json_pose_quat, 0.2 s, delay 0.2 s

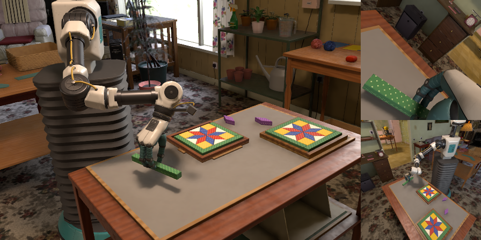R 287 -628 81, 0 0 -100, -72 -70 0, 17, tips 15 32 124, 24 64 125, 6 65 125, -10 42 56, -22 42 51. Base. Camera 319 -1608 656, 5 91 -41, 100 -8 -5
{"arm": {"position": [0.287, -0.628, 0.081], "rotation": [0.001, 0.921, -0.389, 0.000], "gripper": 0.017, "thumb": [0.015, 0.032, 0.124], "index": [0.024, 0.064, 0.125], "middle": [0.006, 0.065, 0.125], "ring": [-0.010, 0.042, 0.056], "little": [-0.022, 0.042, 0.051]}, "base": [0.000, 0.000, 0.000]}

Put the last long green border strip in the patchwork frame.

{"arm": {"position": [0.284, -0.630, 0.081], "rotation": [0.000, 0.921, -0.389, 0.000], "gripper": 0.002, "thumb": [0.016, 0.044, 0.121], "index": [0.023, 0.058, 0.123], "middle": [0.006, 0.059, 0.124], "ring": [-0.011, 0.041, 0.057]}, "base": [-0.028, 0.071, 0.114]}
